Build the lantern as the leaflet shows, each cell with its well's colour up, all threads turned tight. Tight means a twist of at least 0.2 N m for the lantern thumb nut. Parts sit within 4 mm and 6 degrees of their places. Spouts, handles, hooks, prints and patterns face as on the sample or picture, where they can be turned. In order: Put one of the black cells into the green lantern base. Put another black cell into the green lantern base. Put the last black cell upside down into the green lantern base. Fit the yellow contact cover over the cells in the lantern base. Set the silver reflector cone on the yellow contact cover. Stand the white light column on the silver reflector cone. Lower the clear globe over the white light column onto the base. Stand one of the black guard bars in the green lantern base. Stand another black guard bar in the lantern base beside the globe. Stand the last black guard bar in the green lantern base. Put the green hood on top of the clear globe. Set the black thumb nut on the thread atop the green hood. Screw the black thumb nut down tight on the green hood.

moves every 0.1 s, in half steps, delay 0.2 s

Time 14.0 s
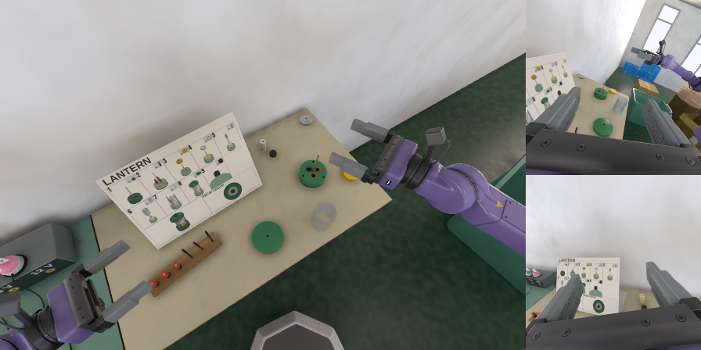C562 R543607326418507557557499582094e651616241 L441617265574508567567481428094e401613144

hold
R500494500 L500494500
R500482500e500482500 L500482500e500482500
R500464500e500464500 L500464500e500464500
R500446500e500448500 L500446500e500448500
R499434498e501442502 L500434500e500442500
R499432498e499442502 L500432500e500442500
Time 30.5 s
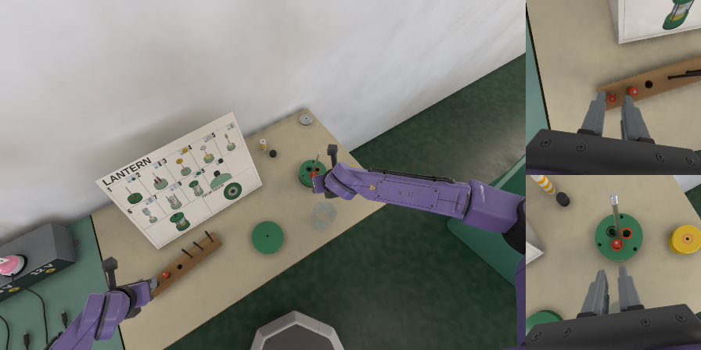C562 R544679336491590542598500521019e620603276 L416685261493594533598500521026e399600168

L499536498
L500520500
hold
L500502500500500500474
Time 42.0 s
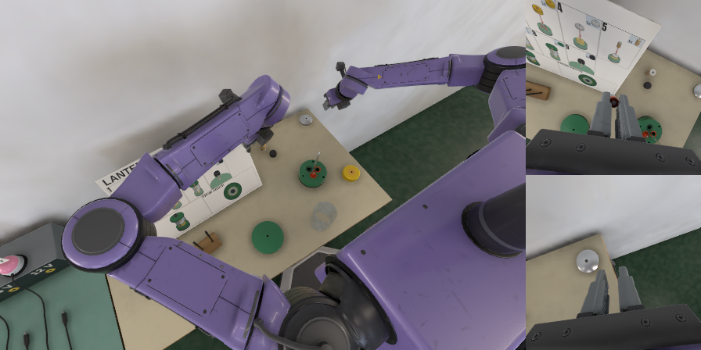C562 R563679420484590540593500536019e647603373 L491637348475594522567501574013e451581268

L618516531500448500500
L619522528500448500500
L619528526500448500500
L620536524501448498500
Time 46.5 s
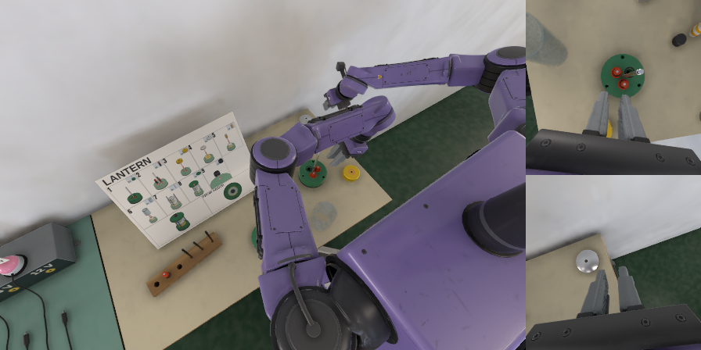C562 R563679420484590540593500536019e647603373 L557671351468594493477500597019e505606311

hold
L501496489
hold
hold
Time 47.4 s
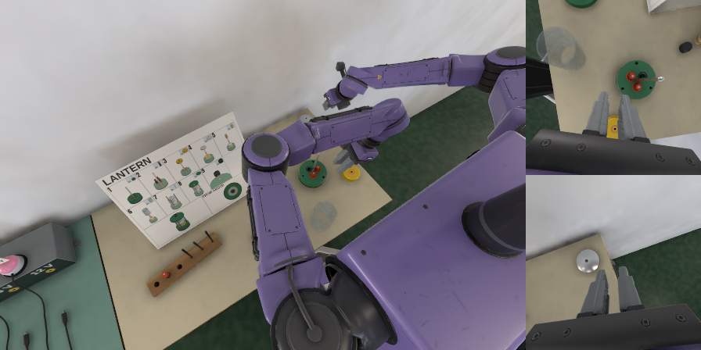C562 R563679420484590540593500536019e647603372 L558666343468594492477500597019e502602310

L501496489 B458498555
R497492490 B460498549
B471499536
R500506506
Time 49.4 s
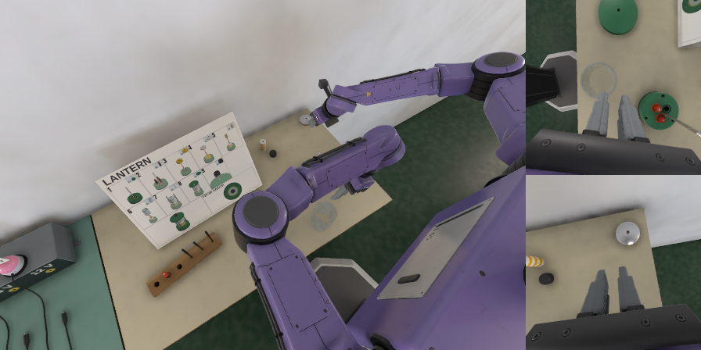C562 R547679400477590537586500551019e638603367 L548665319469594489465500594019e499601278

L377484419499526502500
L375484421499526502500
L374486422499526502500
L372488423498526501500
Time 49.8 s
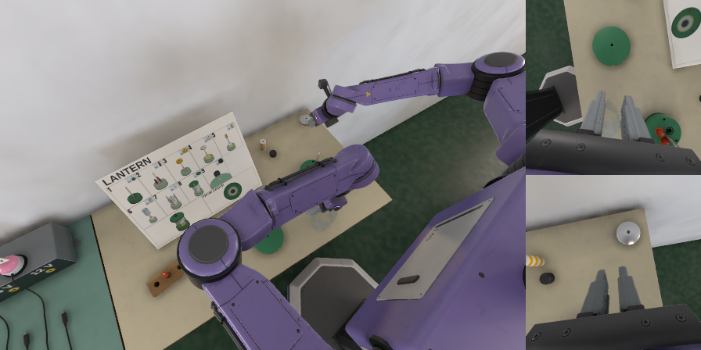C562 R546679399477590537586500551019e638603367 L529663307467594494479499598027e481597265

L372492424498526501500
L371496427498526501500
L370502431499526502500
L367506436499524502500
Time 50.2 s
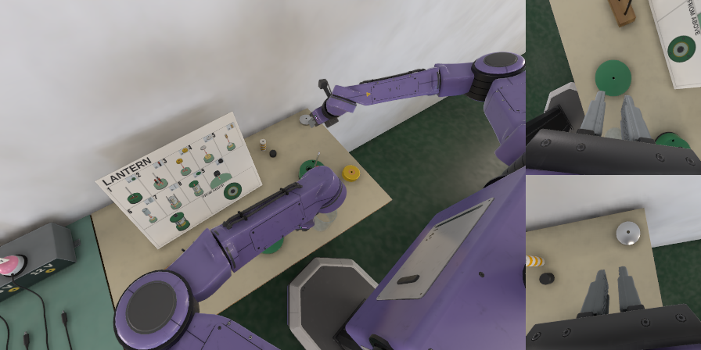C562 R546679399477590537586500551019e638603367 L509661295467594498493500600027e467592245

L366512439501524502500
L365516443500524500500
L364522447500526500500
L364526449501524502500
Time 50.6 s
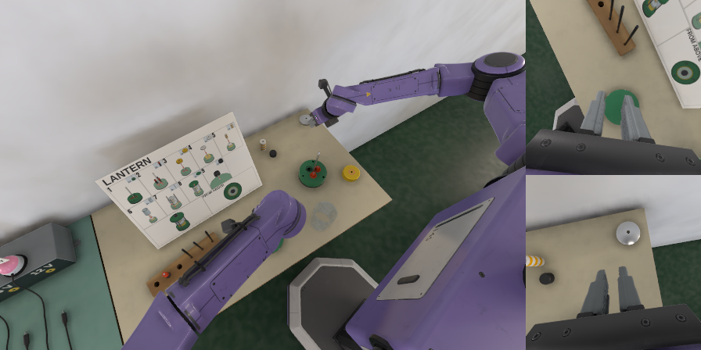C562 R546679400477590537586500551019e638603367 L488662286466594503507500600027e460590221

L363530452499524502500
L364532456501524502500
L363534458501524502500
L364534456501524502500
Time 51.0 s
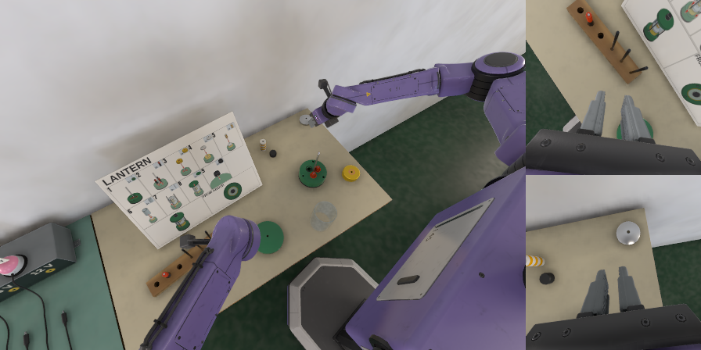C562 R546679399477590537586500551019e638603367 L467666278467594507520500598027e461591199

L364534456501524502500
L364536456501524502500
L369542458500524500500
L378550462500522500500
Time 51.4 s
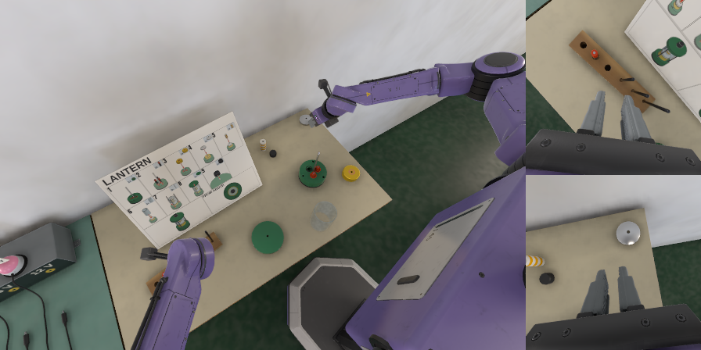C562 R546679399477590537586500551019e638603367 L445672272468594511533500594027e465593187

L410558472
L446560483501508502500
L478546494501504502500
hold
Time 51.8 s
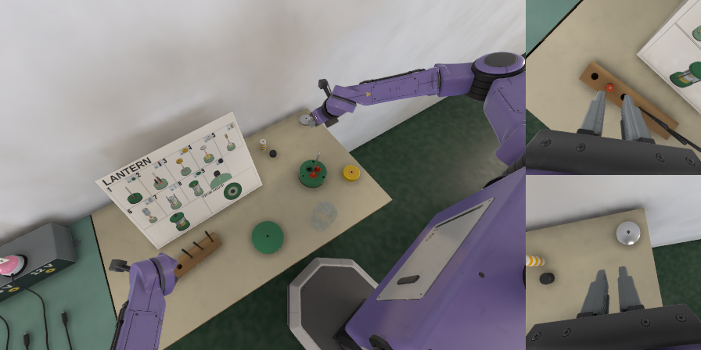C562 R546679399477590537586500551019e638603367 L427680266470594515543500590027e466594184

hold
hold
hold
L501520504
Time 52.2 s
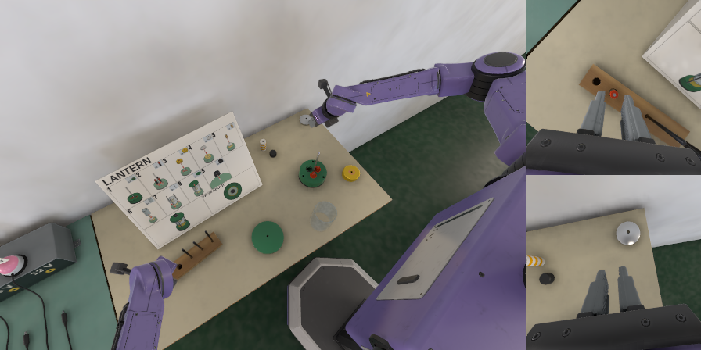C562 R547679399477590537586500551019e638603367 L426684266469594515544500590027e465595186

L502536506
L501550504
L501550502
L502538499
hold
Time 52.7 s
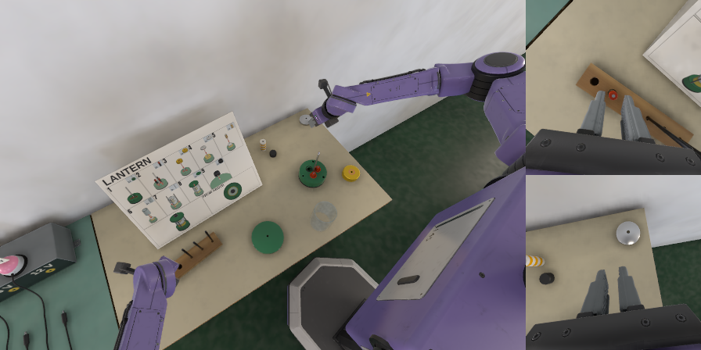C562 R546679399478590537586500551019e638603367 L426689266469594515544500590027e464596188

hold
L501500502500500500473
hold
hold
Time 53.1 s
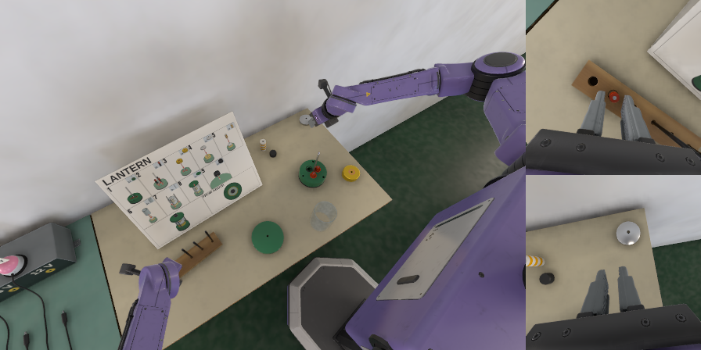C562 R546679399478590537586500551019e638603367 L426693266469594515544500590027e464597190

L500500500
hold
hold
R491496482492504502500 L502470499
R481490461485510504500 L504442501501500498500
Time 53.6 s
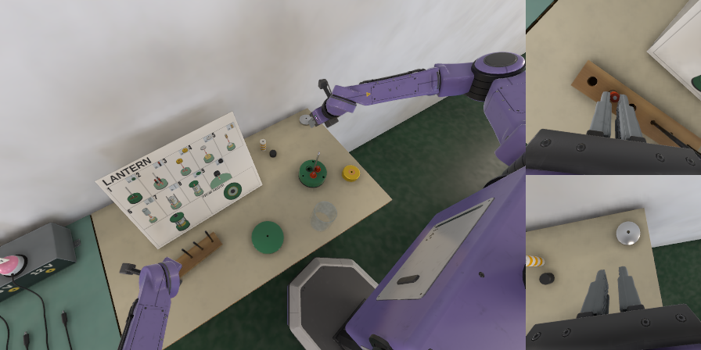C562 R546679399478590537586500551019e638603367 L426693267469594515544500590013e464597190

R468482434473516507500 L517418508505496486500
R461476415465522509511 L532418512509492471500
R455474402461524510500 L544430517512490460500
R450472399459526511500 L551448521514488453500
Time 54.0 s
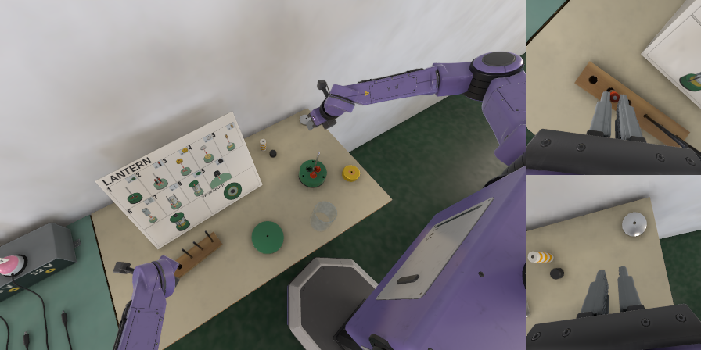C562 R543677393477592530588507546019e636602367 L427685267472595516543497590013e465596187

R450472397457526511500 L552460523516488450500
R447472396457526511500 L554466523518486450500
R450472397457526511500 L552468523518486450500
R449470396457526511500 L554468523518486450500
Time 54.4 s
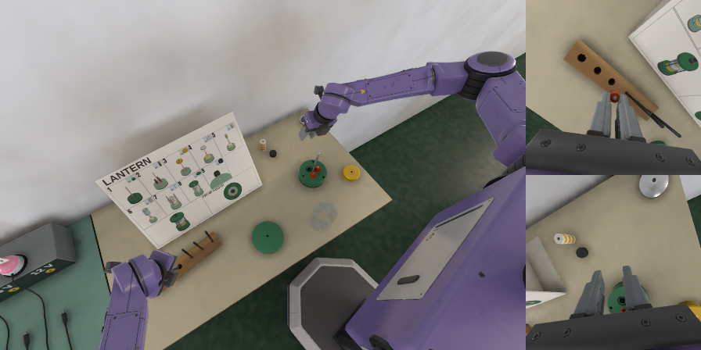C562 R536673378474596513593521530030e632603368 L435677270494597522534481592013e466594185

R448468400457526511500e475520498 L552468525516486450500
R446468400457524511500e474526497 L552466525516488450500
R445470403457524511500 L550466526516488450500e501508502
R445470403458524513500 L550464526516486450500e502512501
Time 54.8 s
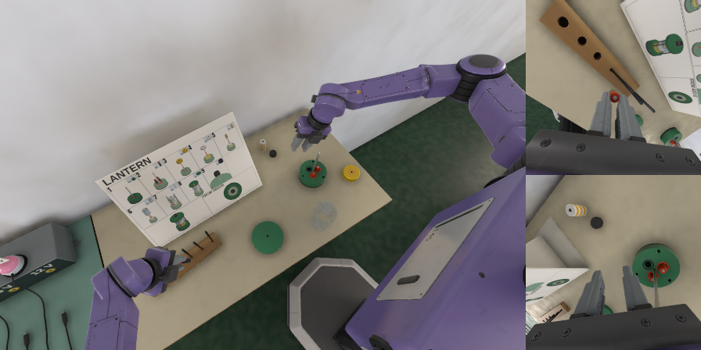C562 R527668362469595496594532511030e628604368 L443672274518593531520466592013e466594184

R446470405457526511500 L550466526516486450500
R444468407457526511500 L548462526518486450500
R443466410457526511500 L547462527518486450500
R443466412458526513500 L545462527518486450500
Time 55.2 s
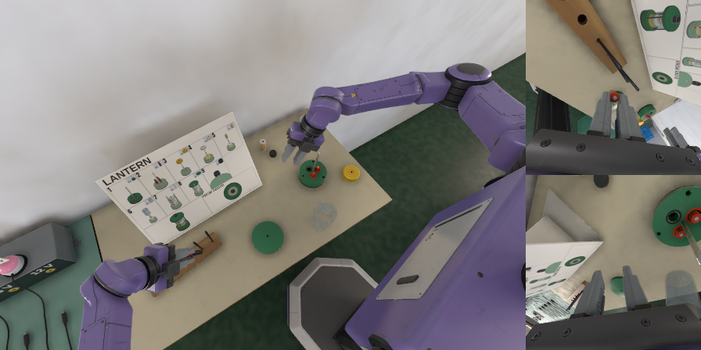C562 R519664347461590479592538490030e624609367 L451666278539583540502455589013e466595184

R441466412458526513500 L543462528516486450500
R442468414457526511500 L543462528516486450500
R440466415457526511500 L543460528516486450500
R438466417457526511500 L541460528518486450500
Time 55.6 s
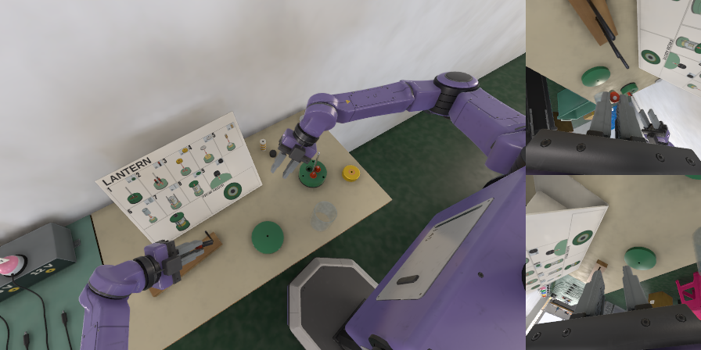C562 R509658333451581466587539469030e620614366 L458661282556566550483450585013e466596185

R439466419458526513500 L541460528518486450500
R440466421458526513500 L539460529518486450500
R440466421458526513500 L539460529516488450500
R438464421458526513500 L537460529516488452500
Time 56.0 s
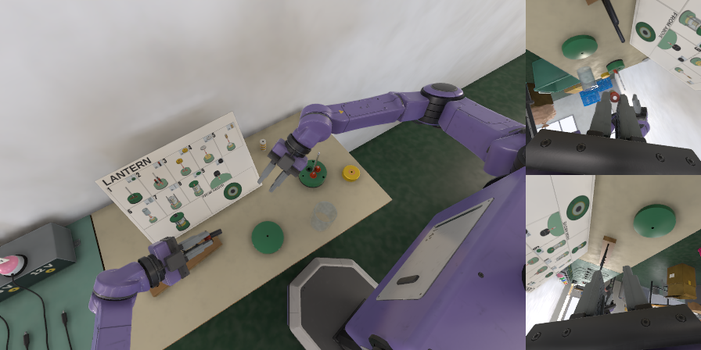C562 R500653320441569457578535448030e614620363 L465654286567544560463450578013e465598186

R438466423457526511500 L531466525514490459500
R441466427459524511500e464556458 L524474519512490468500
R450472437465522509500e470550458 L513482511507494480500
R462476450473518509500
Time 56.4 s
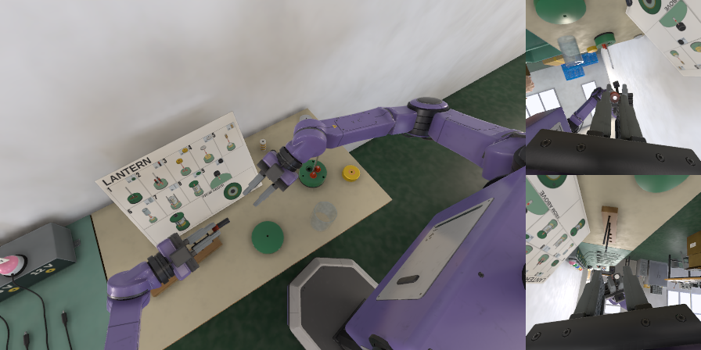C562 R490648308431554452568526431030e608627359 L470648291571522567446456572013e465600186

R475486469483512507500
hold
hold
hold
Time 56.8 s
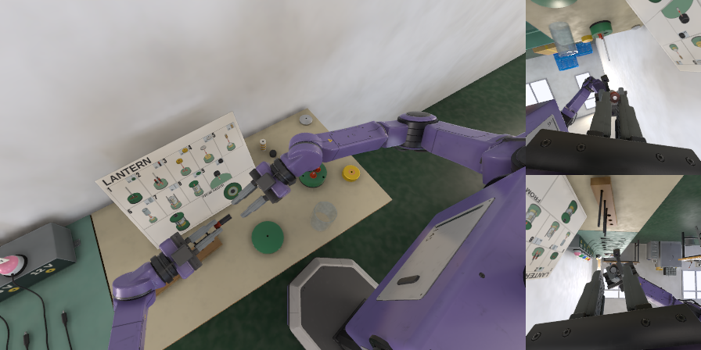C562 R483645301424544452560518422030e604634353 L471647291571515569442458570013e465600187

hold
R492502492
R482504486
R474506480
R469506477 L500500500
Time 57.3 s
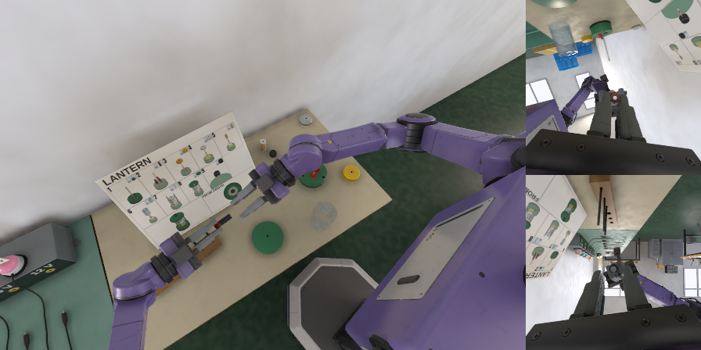C562 R483645300424543452559518422030e604635353 L471647292571515569442458570013e465600187

R472506479
R474504480
R482502488
hold
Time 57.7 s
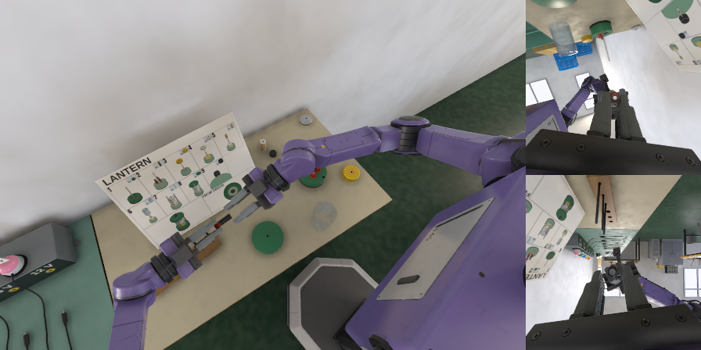C562 R479646297424543452560518422030e599635350 L471647292571515569442458570013e465600187

R497500497
R499500498500500500470
hold
hold
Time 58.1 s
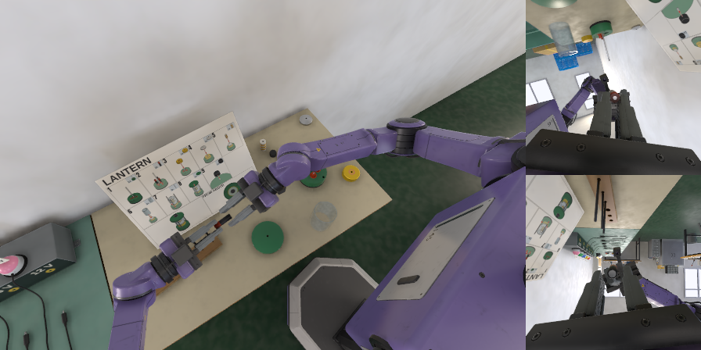C562 R476646296424543452560518422030e597635349 L471647292571515569442458570013e465600187

hold
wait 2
L501500502500500500514
hold
hold
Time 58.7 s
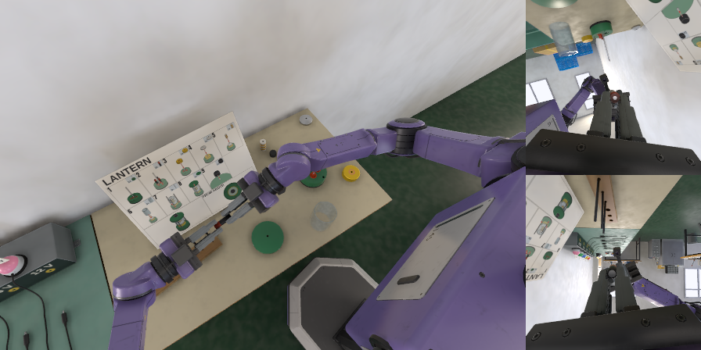C562 R476646295424543452559518422012e596635349 L471647292571515568442458570013e465600187

hold
R511498511499500498500 L492502492
R532498529501502496500 L473504478
R548502549503506487500 L456508466
R554514562506512476500 L448508462
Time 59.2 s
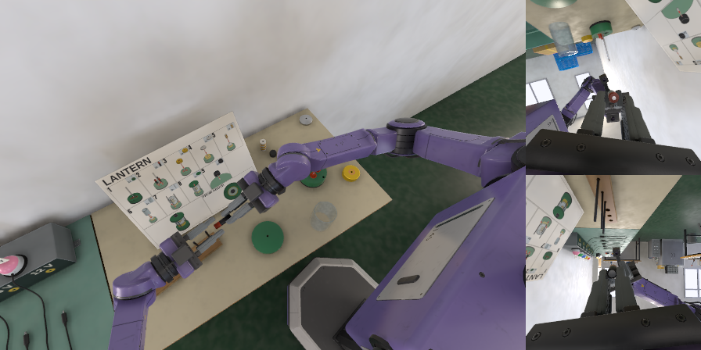C562 R476646296424543452560518422012e597635349 L471647292571515568442458570027e465600187

R550524571507518463500 L456508466
R545534575509520456500
R543536575510522454500
R545538575510522452500
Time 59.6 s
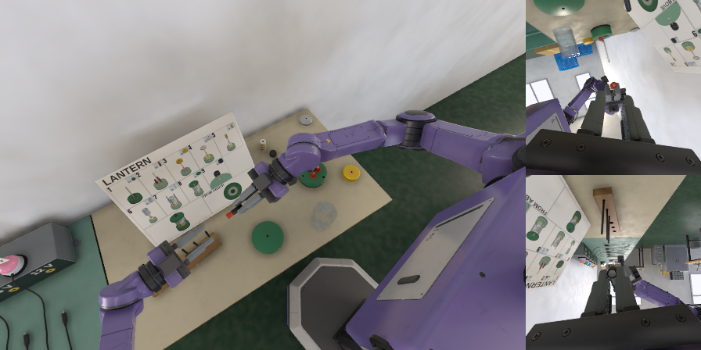C562 R484647304426552457557513419012e603632354 L464648286571515569442458570027e465600186

R547536576512524451500
R550534578512524451500
R550534578512522453500
R551534575510522454500
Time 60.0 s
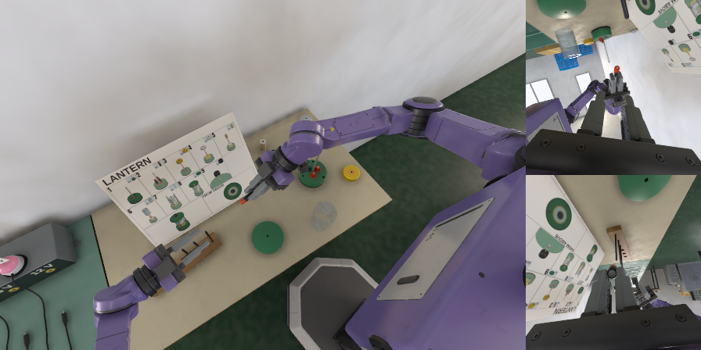C562 R491653315438571468549504413012e604625359 L462649285571515569442458570027e465600186

R551534575510522454500
R554534577510524452500
R556532576510524452500
R559534575512522451500
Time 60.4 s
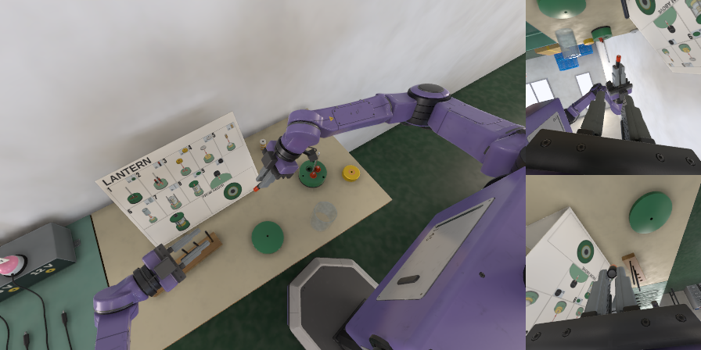C562 R499659327455587479539498408012e604618362 L462649285571515569442458570027e465600186

R559534575512522451500
R561532575512522451500
R561532575510522454500
R563530574510522454500
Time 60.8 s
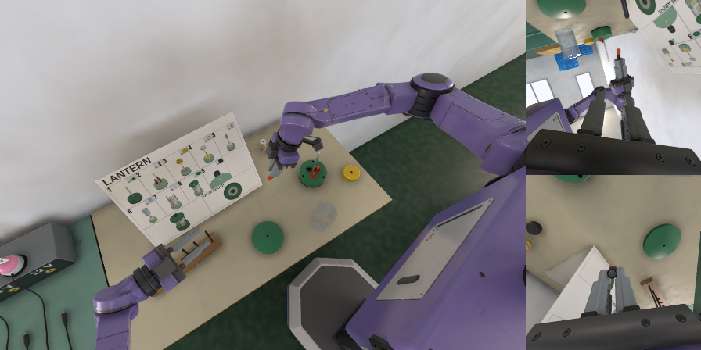C562 R508664339476596488526495404012e603612364 L463649285571515569442458570027e465600186

R565530574510524454500
R565530572512524451500
R571538566512522453500
R580548557511520456500
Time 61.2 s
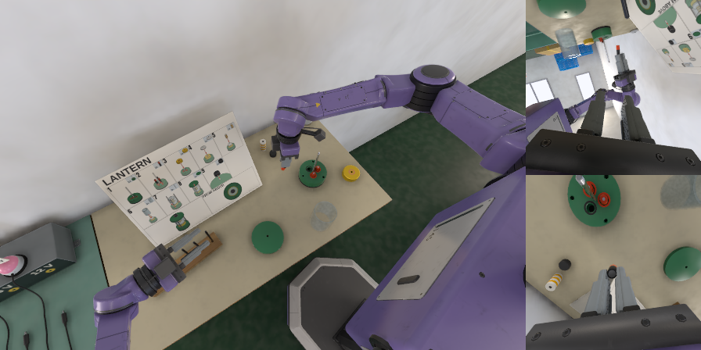C562 R518669351500600495512495401012e601607364 L462649285571515569442458570027e465600186

R581556538509516464500
R574556515
R555546498503506489500
R533528491
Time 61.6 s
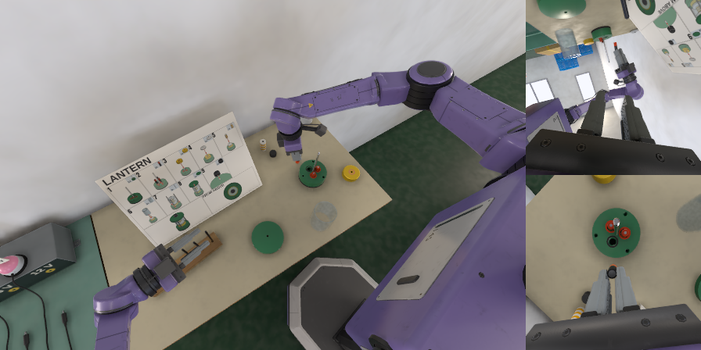C562 R529676360524597499500499400012e598605364 L462649285571515569442458570027e465600186

hold
hold
hold
hold
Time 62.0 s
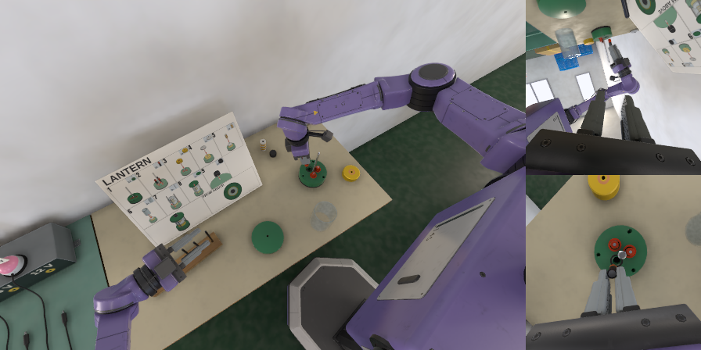C562 R536682360529596500497500400012e601607364 L463648285571515569442458570027e465600186

hold
R509506495
R516514491
R518524491
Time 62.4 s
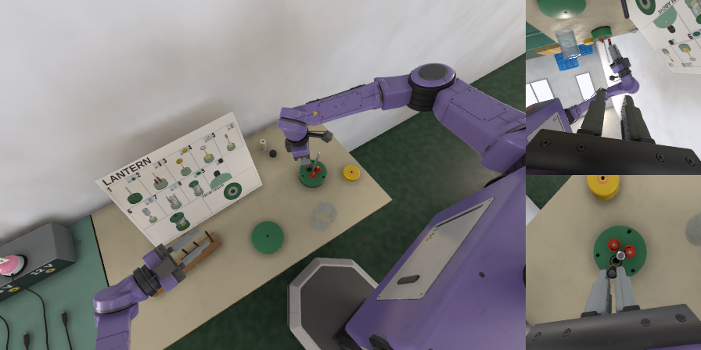C562 R536682359529596499497500400012e601607364 L463649285571515569442458570027e465600186

R512530493
R507536496
R501540498
R501544502
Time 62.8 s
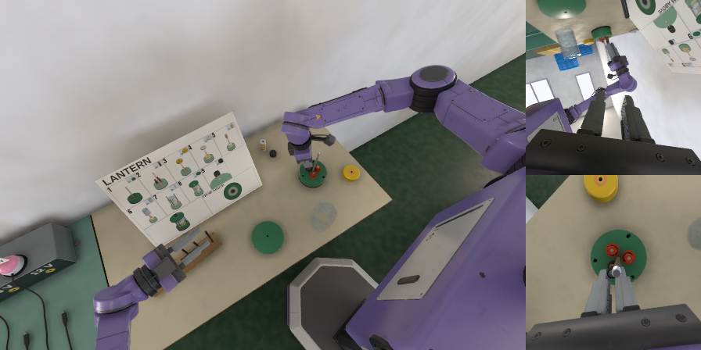C562 R539686358529596499497500400012e603608364 L463649285571515569442458570027e465600186

R500540500
R501530502
hold
hold
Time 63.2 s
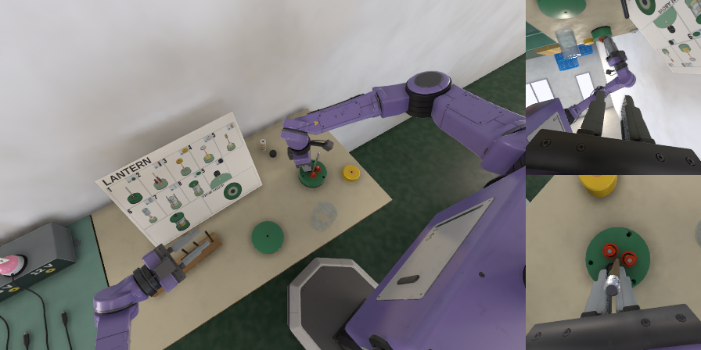C562 R539692358529596499497500400012e602612363 L462649285571515569442458570027e465600186

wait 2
R500502500500498500510
R500502500500500500506
hold
R500502500500500500500
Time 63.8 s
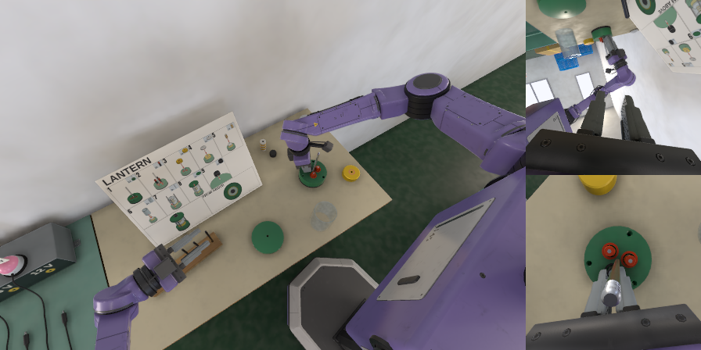C562 R539693358529596499498500400012e602613363 L463649285571515569442458570027e465600186

hold
hold
R497488503
R488464507
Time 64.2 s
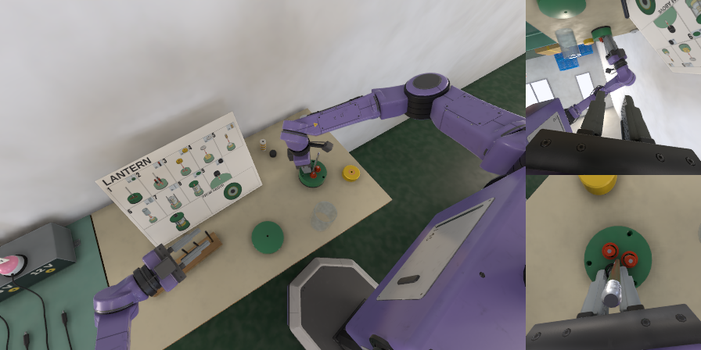C562 R539693358529596499497500400018e602613363 L463649285571515569442458570027e465600186

R470436518500498500500
R448414529500496500500
R450398528500486500500
R476384513501472498500
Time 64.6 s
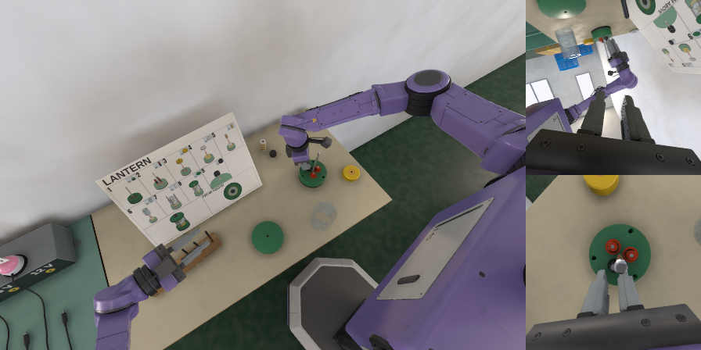C562 R536688360529596499498500400018e601611363 L463649285571515569442458570027e465600186

R515378494503460495500
R544378480503452495500
R564388475503450495540
R572406475503450495540
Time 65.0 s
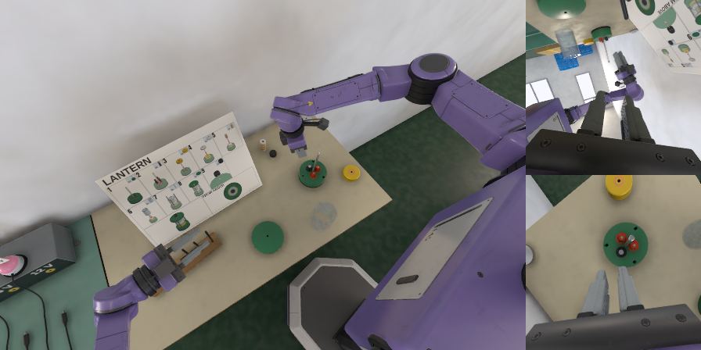C562 R533670362530595504513501401018e598600364 L462649285571515569442458570027e465600186

R579432477502450493539
R582462480502448493500
R589494484502448493500
R596526489502448493500
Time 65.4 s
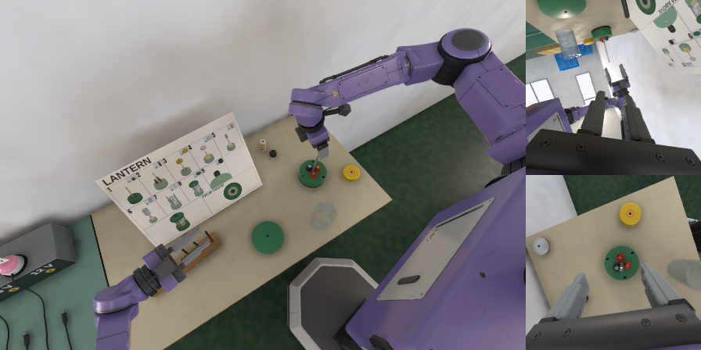C562 R544656358529595514539502408078e607589367 L463649285571515568442458570027e465600187

R602556493502450493500
R603582497502452493500
R601598500502454493500 L500500500
R600606502503456495500
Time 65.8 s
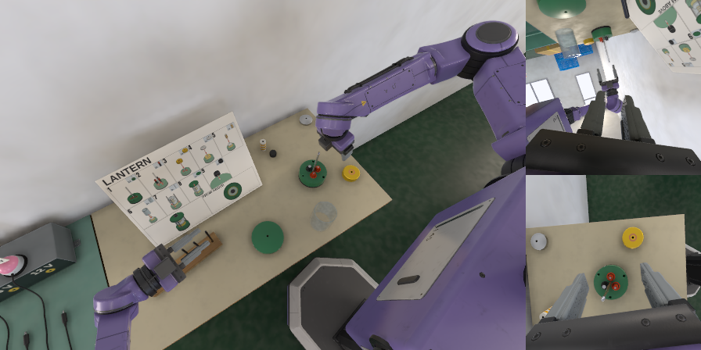C562 R558659356527593524563502422078e619586369 L463649285571515568442458570027e465601187

R594610504503458495500
R587616501501462496500
R568612500501470498500
R543598499e517544495
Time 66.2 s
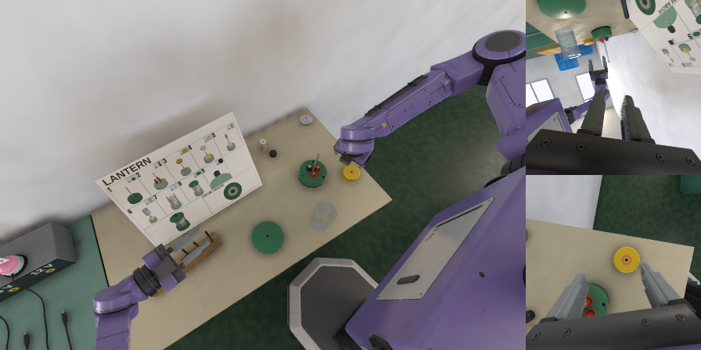C562 R574676357523592531580501440078e631591369 L462649285571515568442458570027e465600186

R520572499e501536498
R506542500e496522499
R502520499e498514499
R500506500
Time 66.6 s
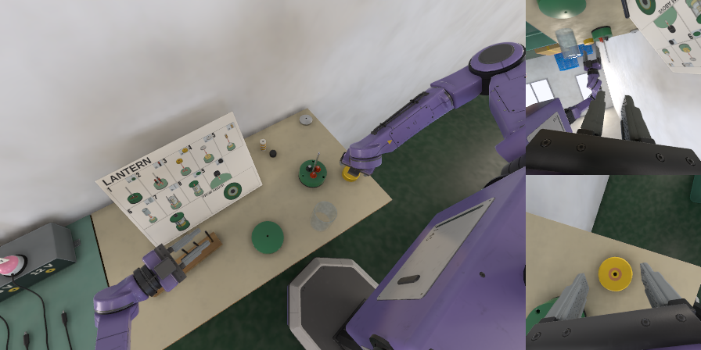C562 R581691356520592534586500448078e636598368 L463649285571515569442458570027e465601186

hold
hold
hold
R500518500
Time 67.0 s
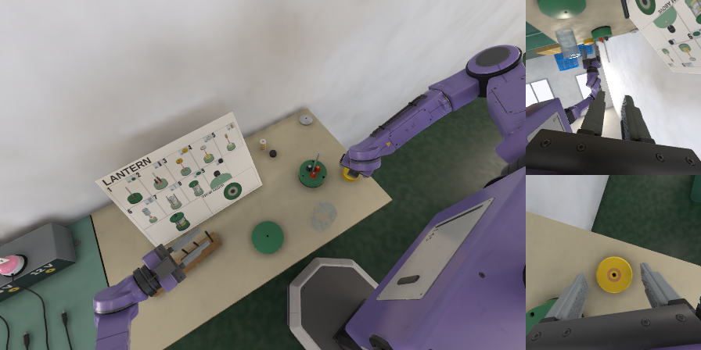C562 R581692356520592534586500448078e636599368 L463649285571515569442458570027e465601186

R500538500
R501554502
R500556500
R501540502
R500522500
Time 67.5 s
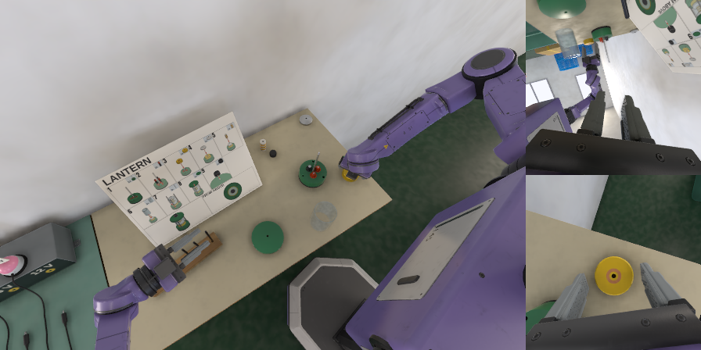C562 R581697356520592534586500448078e634602368 L462649285571515569442458570027e465601186

hold
R500502500500500500476
hold
hold
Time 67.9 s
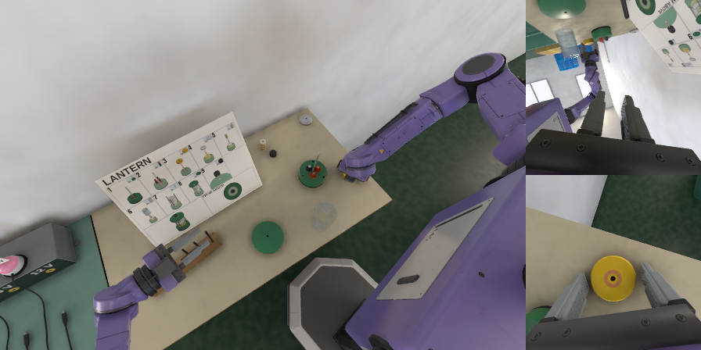C562 R581702357520592534586500448078e632604368 L462649285571515569442458570027e465601186

hold
R500500500500500500493
R500500500500500500504
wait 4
R500472500
R498442501500498500500
R491404496500492500500
